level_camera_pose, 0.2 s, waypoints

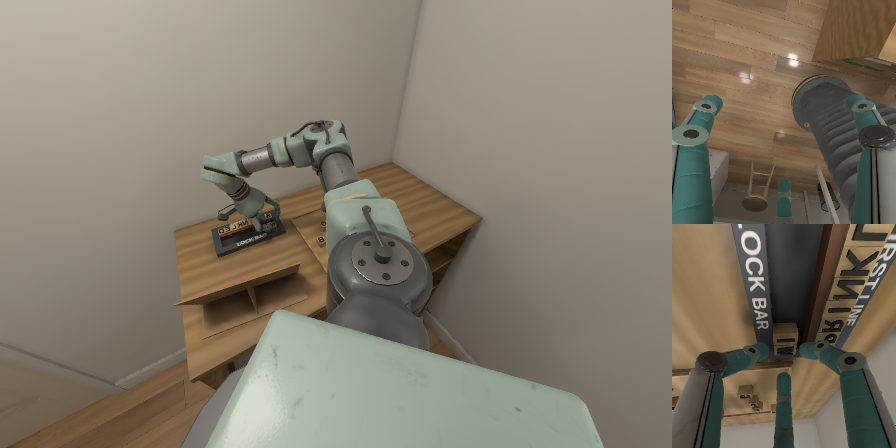R -224 508 559, 27 93 26, -3 -26 97, 39, tips 0 -28 146, 24 15 147, -22 13 146. L -426 324 -130, 0 100 0, 27 0 96, 142, tips 0 82 147, 71 -41 147, -71 -41 147. Base. Head -74 43. Camera 1413, 0 68 73, 100 0 0
R444627390527593526497474597039t500500500i500500500m500500500 L393581218500600500527500596142t500500500i500500500m500500500 B500500500 E500500

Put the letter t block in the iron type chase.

R451624389527594521507476597041t500499500m498502501
